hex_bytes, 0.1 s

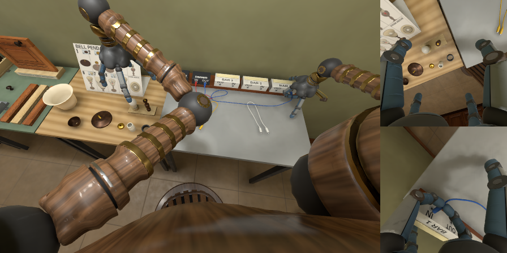R 623 746 608, 3 98 22, -99 0 15, 1, tips 0 -10 163, 127 0 171, 0 11 164, -129 0 170. L -279 509 515, 0 100 0, 98 0 18, 195, tips 0 110 179, 110 0 179, 0 -110 179, -110 0 179. Base. Camera 796, 0 88 47, 100 0 0

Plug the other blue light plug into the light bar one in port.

8027FA8228098527FFFFF80080080080F8007FC8008008007F28007F6800800800800800800000800800800800800800800800800800800800800800800
